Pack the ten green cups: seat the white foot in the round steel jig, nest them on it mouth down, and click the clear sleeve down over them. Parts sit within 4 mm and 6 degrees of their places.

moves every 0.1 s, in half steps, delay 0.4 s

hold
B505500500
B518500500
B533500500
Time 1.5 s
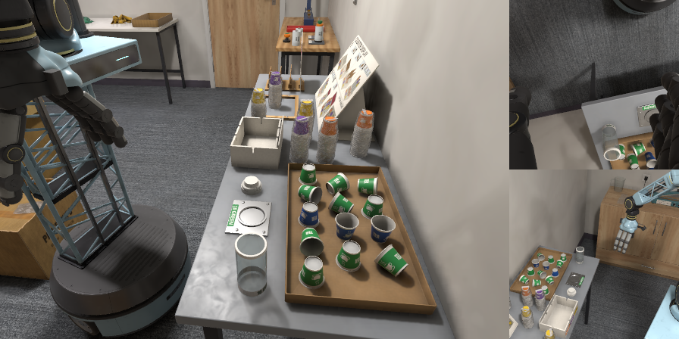C535 R417568353500600500541500591153t500408676i530590678m500590678r470590678e358425420

B544500500
B546500501
B540500501
B528500500
hold
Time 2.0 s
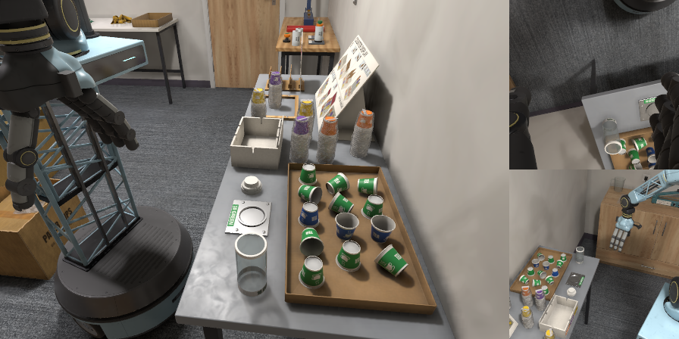C535 R426568349500600499541500591153t500408676i530590678m500590678r470590678e365425417

hold
hold
hold
hold
hold
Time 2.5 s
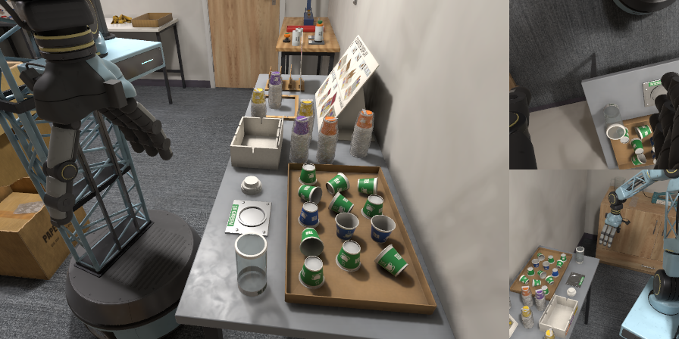C535 R441568343500600500541500591153t500408676i530590678m500590678r470590678e381425410

hold
Ri500503499r500503499
Ri500513494r500513494
Ri500520490r500520490
Ri500528483r500528483
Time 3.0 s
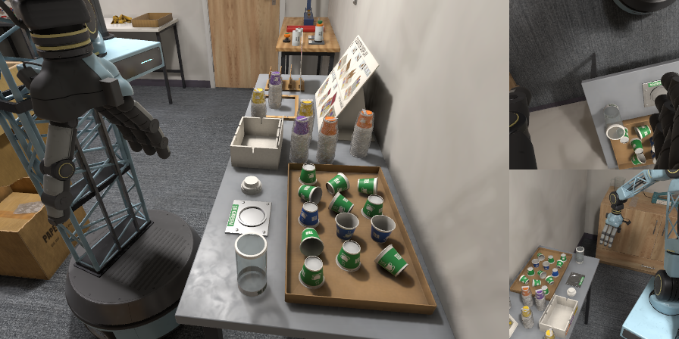C535 R440568343500600500541500591153t500408676i530590678m500590678r470590678e381425410

Ri500522485r500522485
Ri500512491r500512491
Ri500506495r500506495
Ri500503497r500503497
hold
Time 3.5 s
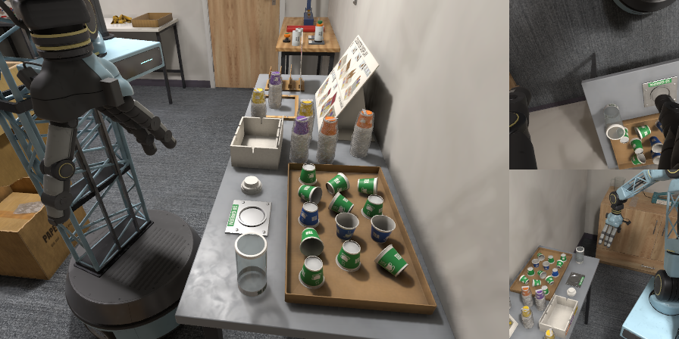C535 R440568343500600500541500591153t500408676i530610668m500590678r470610668e381425410

R502496504t500504500i500502498m500497500r500502498
R504490507t500507500m500493500
R512492519500490500500t500510500m500490500
R523504533500478500500t500510500m500490500
R527516540500468500500t500510499m500490499
R528520542500464500500t500508499m500490499
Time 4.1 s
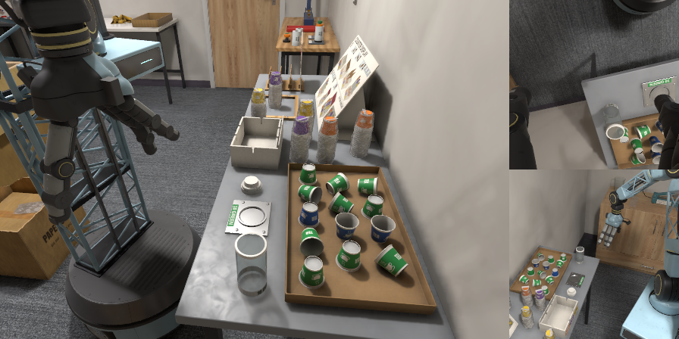C535 R440567344500600500541500591153t500410676i530621660m500588678r470621660e381424410

R527522540500464500500t500507500m500489500
R527524540500464500500t500506500m500489500
R528526542502466499500t500507500m500489500
R530528545502466499500t500507500m500489500
R533530548500464500500t500508500m500489500
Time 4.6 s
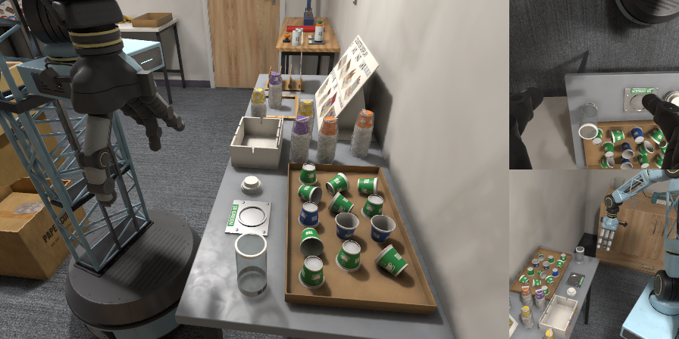C535 R446569352500600499520501598127t500423676i530622660m500573678r470622660e382424412

R533532548500464500500t500508500m500489500
R533534551500466500500t500509500m500488500
R533534551500466500500t500509500m500488500
R534534550500468500500t500509499m500488500
R534534550502468499500t500509500m500490500
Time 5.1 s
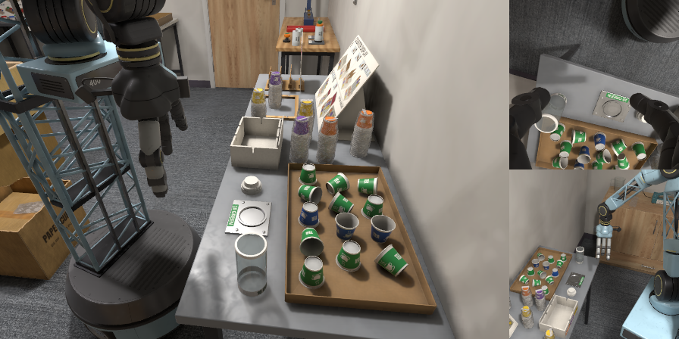C535 R455578365500600500482500598099t500433676i530622660m500555678r470622660e386426409

R533534548502468499500t500509500m500495500
R533534548500470500500t500510500m500496500
R533536553500468500500t500511500
R535534552499468498500t500512500
R533534548499468498500t500501500m500498500
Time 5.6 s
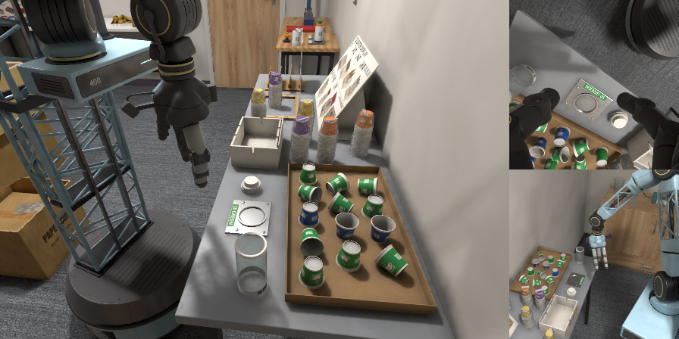C535 R464587379500600500452500588070t500445676i530622660m500538678r470622660e393430405

R532534549500468500500t500509498i500501499m500483496r500501499
R533536551502466499500t500502500i500503497m500499500r500503497
R533536548502464499500t500505500m500503501
R531534547500464500500i500505496r500505496
R533534546500466500500
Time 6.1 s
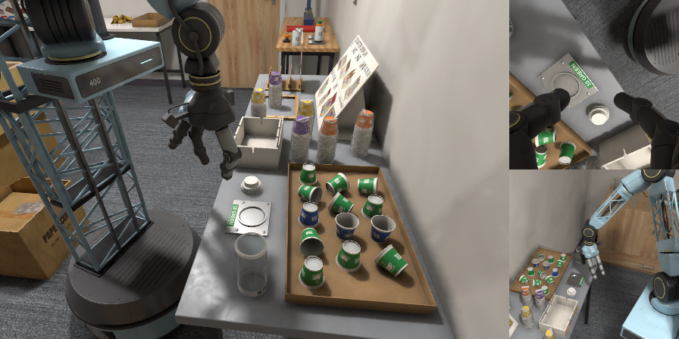C535 R473597393500600499428500569055t500457676i530622660m500535678r470622660e403435402

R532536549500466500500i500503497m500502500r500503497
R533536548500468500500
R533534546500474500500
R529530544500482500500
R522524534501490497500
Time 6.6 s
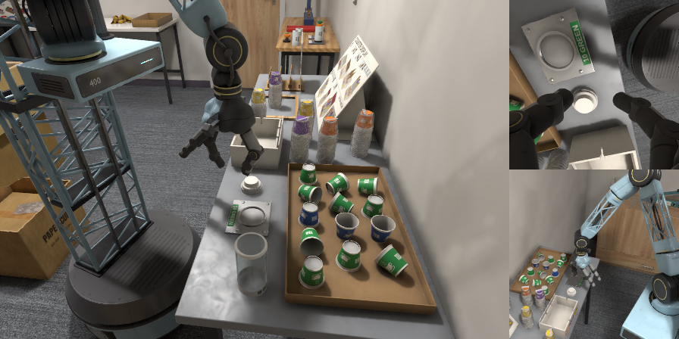C535 R482607406500600500409500542050t500462676i530625657m500535678r470625657e415442399

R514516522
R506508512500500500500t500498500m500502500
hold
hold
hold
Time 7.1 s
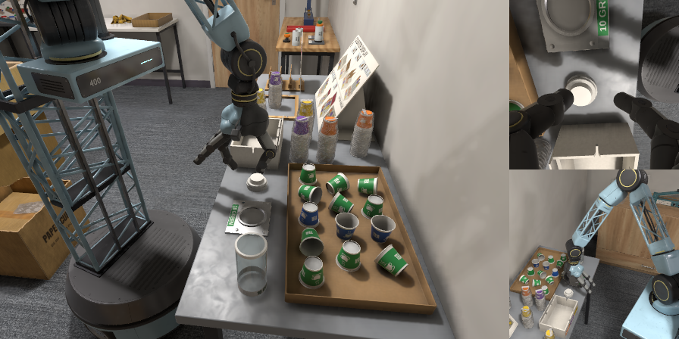C535 R490615417500600500403500524050t500462676i530625657m500535678r470625657e428449400

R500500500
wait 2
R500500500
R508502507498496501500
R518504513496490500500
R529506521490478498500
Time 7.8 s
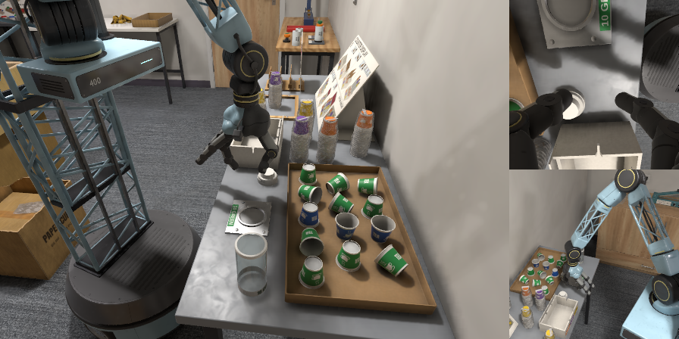C535 R491616418500600500403500524054t500460676i530625657m500537678r470625657e430450401

R536508527484468499500
R540508531482462500500
R539508532480462501500
R531506525481464498500
R521504519483466497500
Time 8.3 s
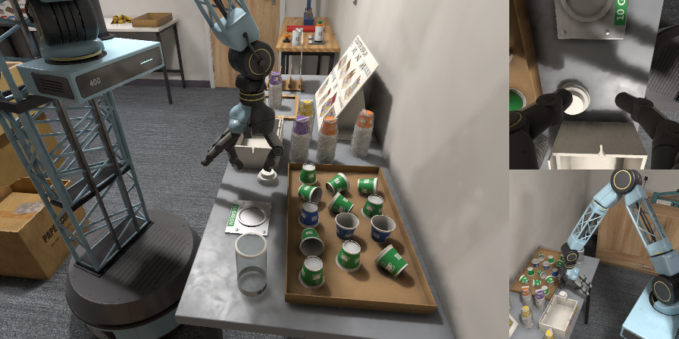C535 R495617421501600495401501513054t500460676i530625657m500537678r470625657e434451404

R513502512487474500500
R508500507491482500500
R504500503496490500500
R500500500
hold
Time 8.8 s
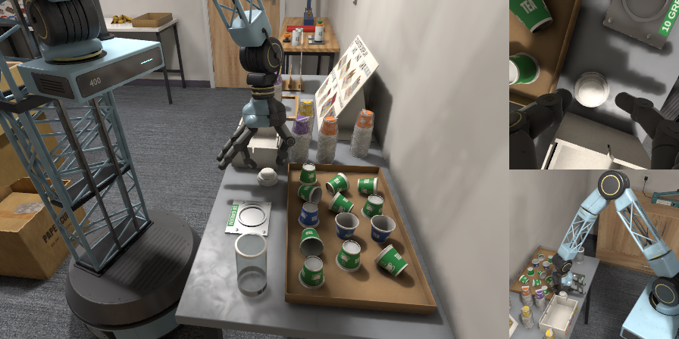C535 R503619428505598480402501478054t500460676i530625657m500537678r470625657e447451418

hold
R497508499
R497518499499502498500
R497528499e517520498
R498530501t500502500m500498500
R500522500t500505500m500495500
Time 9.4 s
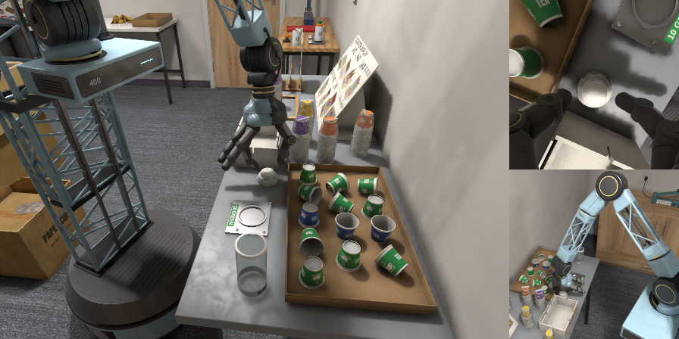C535 R504619428506597477404500472054t500460676i530625657m500537678r470625657e449451421

R502510499m500495500
R500504500t500505500m500495500
Rt500505500m500495500
Rt500505500m500495500
Rt500505500m500495500
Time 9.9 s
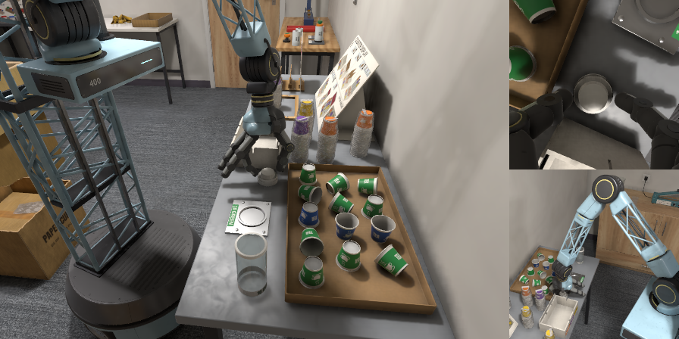C535 R504625428507597477404500473051t500462676i530625657m500536678r470625657e452455421

Rt500505500m500495500
R500498500t500505500m500494500
R497486495t500502499i500499501m500495498r500499501
R494474480500502500500t500504499i500493506m500491497r500493506
R485470445500508500500t500505498m500490496
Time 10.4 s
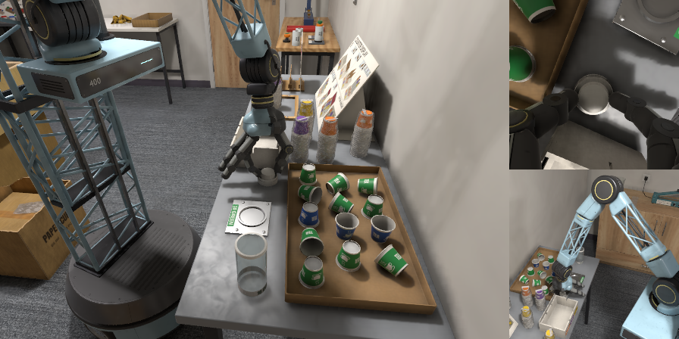C535 R504626428507597477404500473036t500469676i530625657m500528678r470625657e453456421

R476474413500512500500t500507498i500492506m500490497r500492506
R470482392500514500500i500492506r500492506
R470490388500514500500i500492506r500492506e451496444
R470496392500514500500i500492505r500492505
R472500402500514500500i500492505r500492505
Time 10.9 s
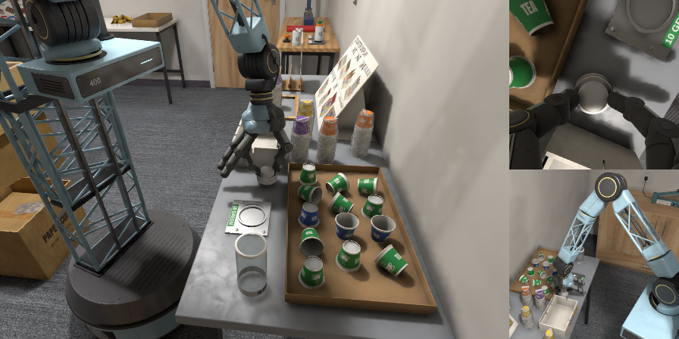C535 R502621423506597476403500476034t500470676i530620661m500526678r470620661e448452419

R481500431i500492505r500492505
R488500459498504501500i500492505r500492505
R494500480i500492505r500492505
hold
hold
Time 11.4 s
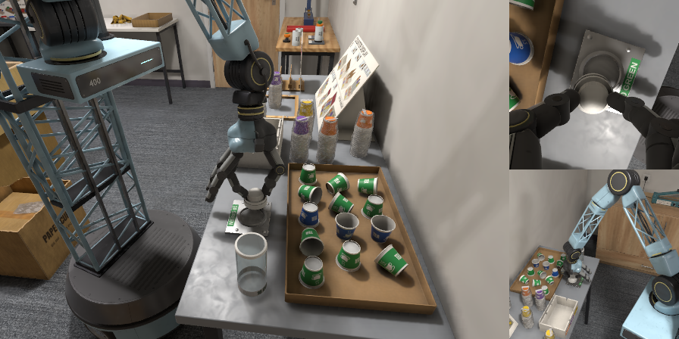C535 R494619394503597476401500489033t500470676i530608669m500526678r470608669e436451406

hold
hold
R500500504490500498500
R500502509481500498500
R504512512481500498500
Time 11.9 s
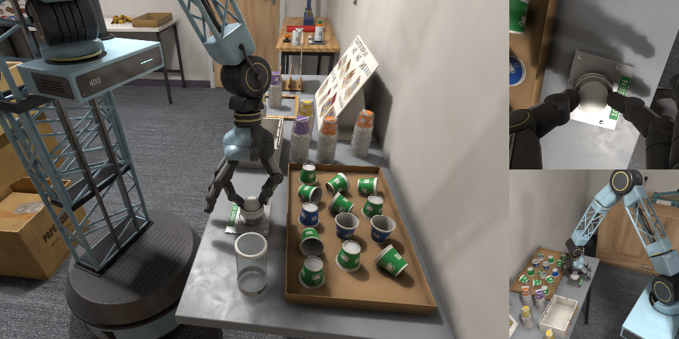C535 R493619388502597475400500490033t500470676i530599675m500526678r470599675e434451404

R503524505484500499500
R498524501
R499514503
R498508501
R499508498
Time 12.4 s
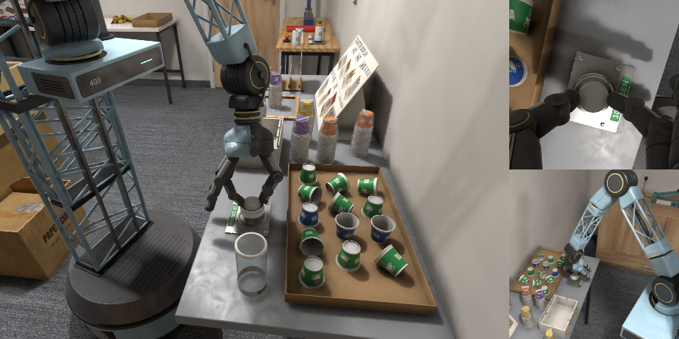C535 R493619389503595467400500490033t500470676i530598675m500526678r470598675e441451411

hold
hold
R499502503t500504499m500493498
Rt500501500m500498500
Rt500499500m500501500
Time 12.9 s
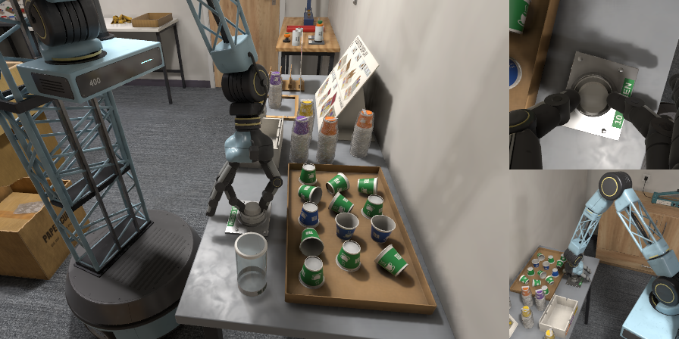C535 R493624389503593463400500490033t500471676i530598675m500526678r470598675e446454413

R500500500
Rt500499500
Rt500499500m500501500
Rt500497500m500503500
Rt500495500i500509495m500506500r500509495
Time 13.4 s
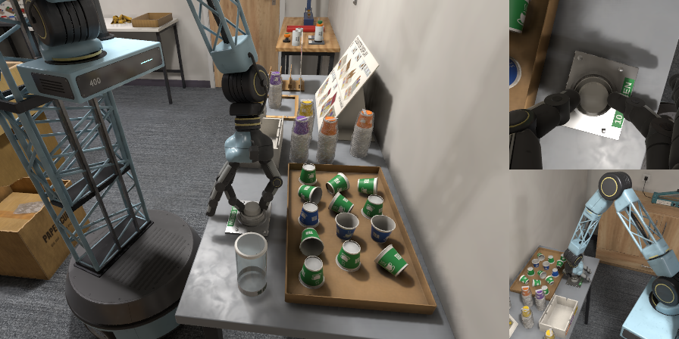C535 R493624389503593463400500490034t500470676i530598675m500527678r470598675e446454413

Rt500496500i500515491m500505500r500515491
Ri500516490m500503500r500516490
R501498502i500514490r500514490
R506486508t500497500i500511491m500503500r500511491
R514474518504500500500i500509492r500509492
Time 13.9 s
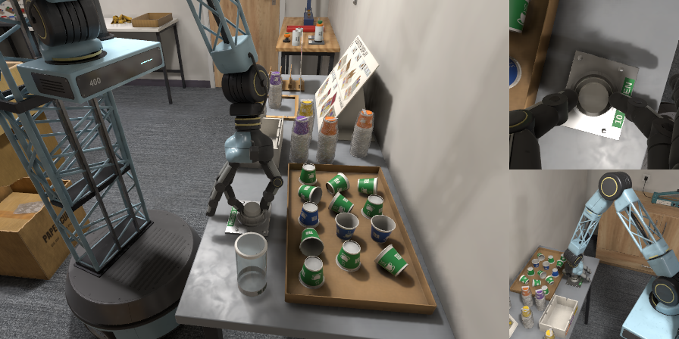C535 R493624389503593463400500490041t500467676i530600675m500531678r470600675e446454413

R538470539513500500500r500506494e479488490
R566472559521500503500i500504497r500504497e482504473
R584478572526498503500e491520464
R589484578526498503500e503532462
R589488578526500503500
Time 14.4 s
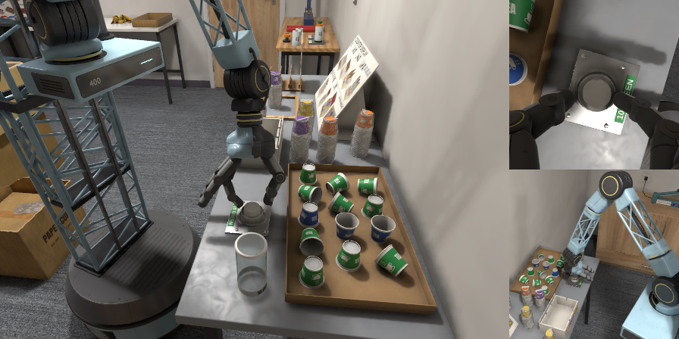C535 R495621391503593464400500490049t500463676i530621660m500535678r470620660e444452414

R591490577526500503500
R586494573525500501500
R576496565522500500500
R553498547515500499500
R533500530
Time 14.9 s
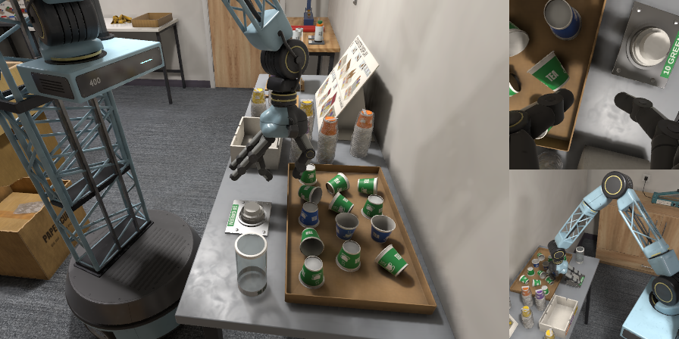C535 R516615411501599484401499490051t500462676i530625657m500536678r470625657e444457406

R514500515
R505498504502500499500
hold
R499500498
R499504498
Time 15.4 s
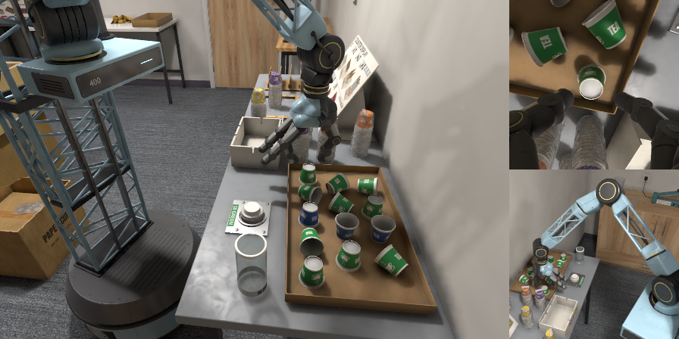C535 R533614426500600500400500490051t500462676i530625657m500536678r470625657e450468403

R499520494
R498534487498498501500
R498538492
R500532500t500502500m500498500
R500522500t500505500m500495500
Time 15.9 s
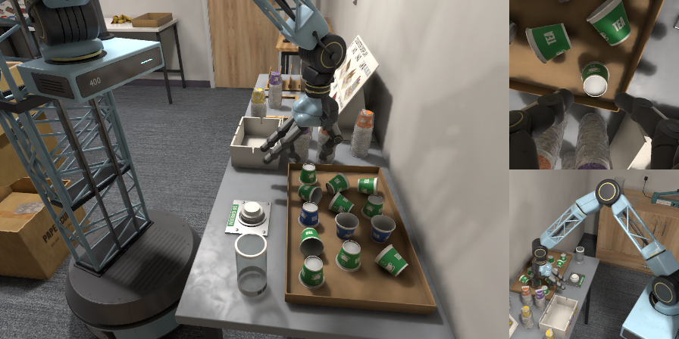C535 R533614427500600501400500490051t500462676i530625657m500536678r470625657e450469402

R500514500m500495500
Rt500505500m500495500
R500502500t500505500m500495500
Rt500505500m500495500
Rt500505500m500495500
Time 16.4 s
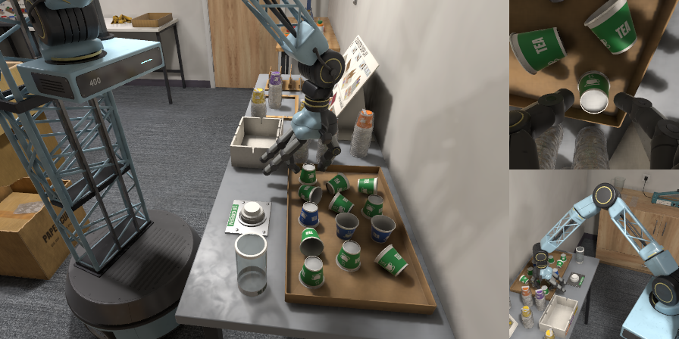C535 R533623425500600500401500489048t500463676i530625657m500535678r470625657e453474402

R500496500t500501500m500499500
R497482499500502500500t500501500i500498501m500496499r500498501
R493468495500508500500t500501499i500497503r500497503
R478452480500526500500t500503499i500497503m500495498r500497503
R459444463500542500500i500494505m500496499r500494505
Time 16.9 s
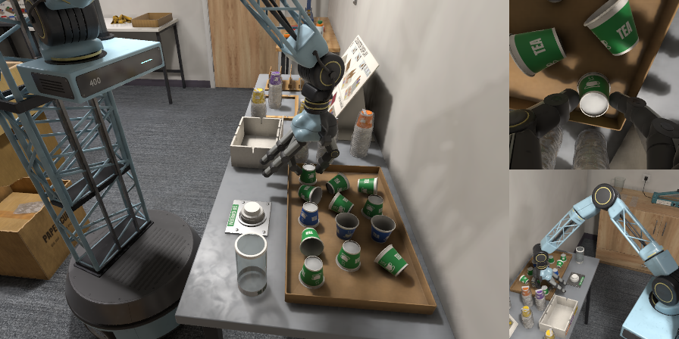C535 R533624425500600500401500489036t500470676i530625657m500528679r470625657e454474402

R437456442500550500500i500497502r500497502
R423474429501552502500
R418490423501550502500
R415498422499548503500
R415504422499548503500
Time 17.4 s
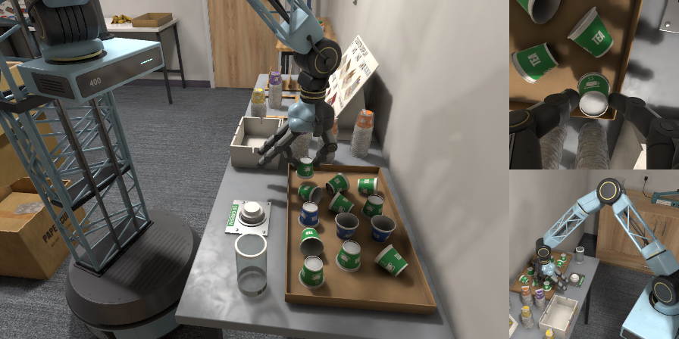C535 R529614421500600500400500508034t500470676i530620661m500527678r470620661e447465402

R419508425501550502500
R430510433501550502500
R444508448499548503500
R467506470498534501500
R483504484498520501500
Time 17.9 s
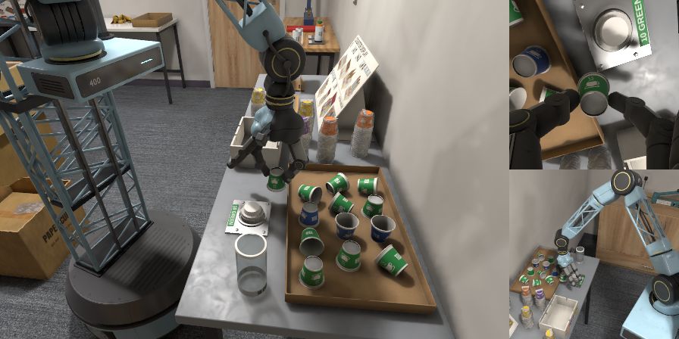C535 R506611400499600500415499553034t500470676i530614666m500527678r470614666e432454399

R492502493498510501500
hold
hold
hold
R502506499
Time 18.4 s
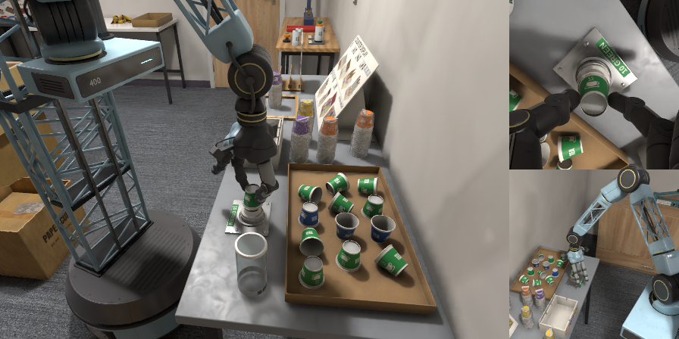C535 R494613388499600500439499579033t500470676i530614666m500527678r470614666e426451397

R502512499
R502518499
R500520500502500499500t500502500i500505496m500498500r500505496
R500518500t500501500i500502499m500499500r500502499
R500512500500500500500t500499500i500501500m500501500r500501500
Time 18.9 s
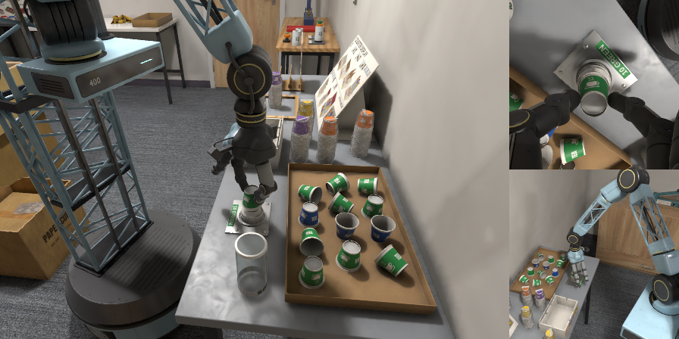C535 R493614388499600500441499581033t500471676i530614666m500527678r470614666e427451397

hold
Rt500498500i500499501m500501500r500499501
Rt500498500m500501500
Rt500497500m500503500
hold
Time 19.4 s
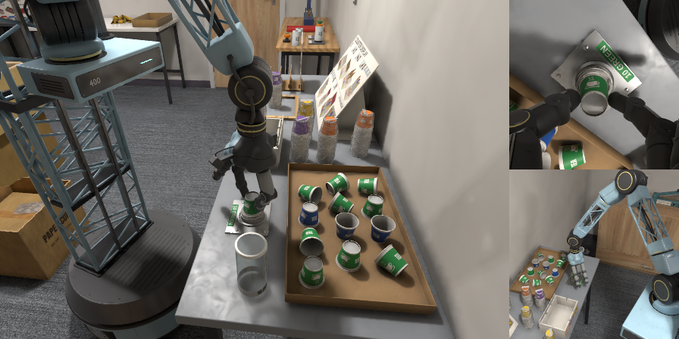C535 R493618388499600501441499581034t500470676i530615665m500528678r470615665e429454395

R501498502t500499500i500503497m500501500r500503497
R503490501t500496500i500507494m500503500r500507494
R512482505502500499500t500494500i500509493m500506500r500509493
R542476517505500493500i500508494r500508494
R574478530511498486500i500505496r500505496
R593486538520496474500
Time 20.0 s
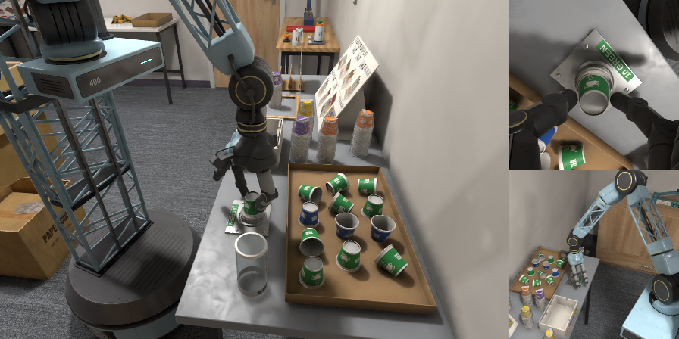C535 R494618388499600500441499581041t500467676i530614666m500531678r470614666e429454396

R599496540528496463500i500501499r500501499
R600502537531496460500i500501499r500501499
R600506537530496462500
R590508535527496464500i500502498r500502498e467602418
R576510531524498468500e470604428
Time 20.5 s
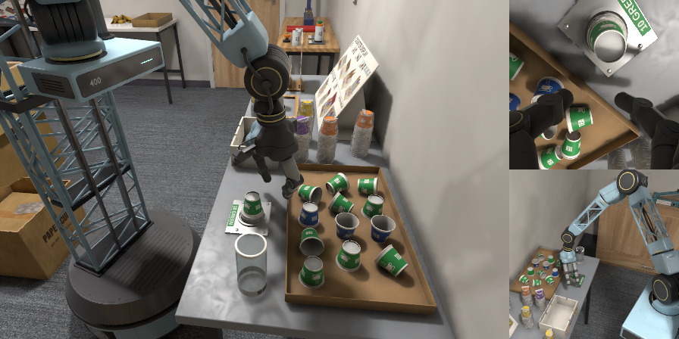C535 R511613395513599511439499579052t500461676i530624658m500537678r470624658e427457391

R568510528523498470500e473610433
R572516531519498475500e496606453
R576522531513498482500e517586476
R553520525506500490500e522558491
R524514512e512528496
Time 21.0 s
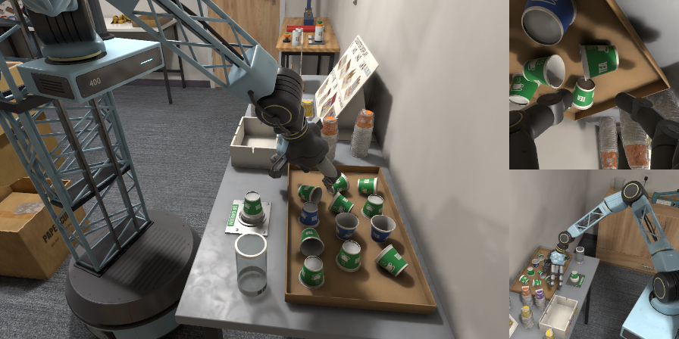C535 R535615405540585535436499577052t500461676i530623659m500537678r470623659e419481371

R504506503501500497500e501510497
hold
hold
hold
R496502500500506500500
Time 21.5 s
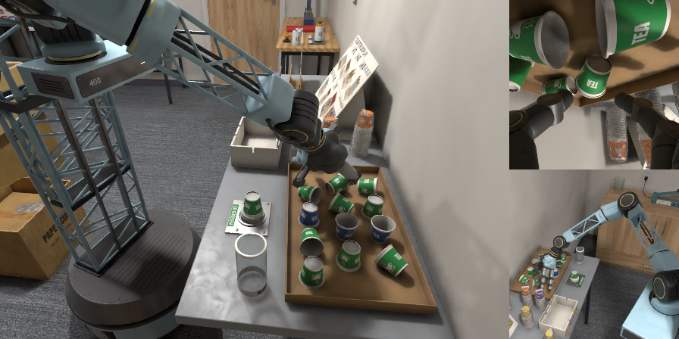C535 R549618411548577542435499576052t500461676i530623659m500537678r470623659e422499365

R494504496499512498500
R496514500499514498500
R498524501500510500500
R505530504500506500500
R505530504t500502500i500502498m500497500r500502498
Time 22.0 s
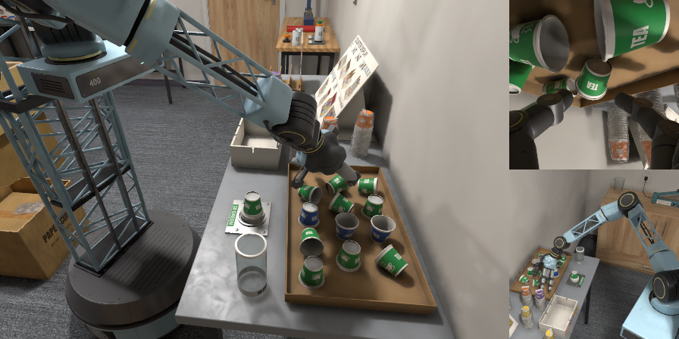C535 R549619411549577541437499577052t500461676i530623659m500537678r470623659e422499365

R502522504t500505500m500494500
R504514503
Rt500505500m500494500
Rt500505500m500494500
Rt500505500m500494500
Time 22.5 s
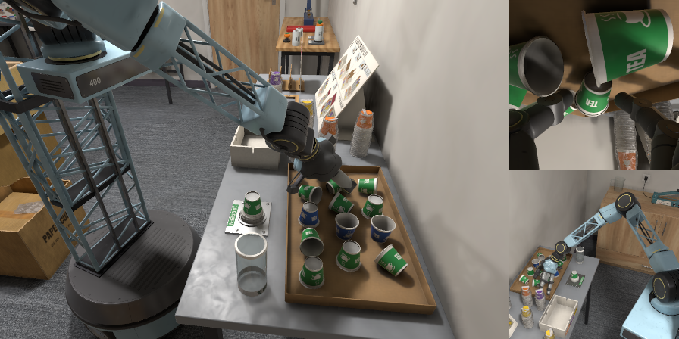C535 R549626411553576537443500582051t500462676i530623659m500535678r470623659e425499366

Rt500501500m500498499
R500498500t500502499i500501499m500496498r500501499
R498484501497500504500i500499501r500499501
R496468500495498507500t500503499m500496499r500499501
R490458498488496517500i500499501r500499501
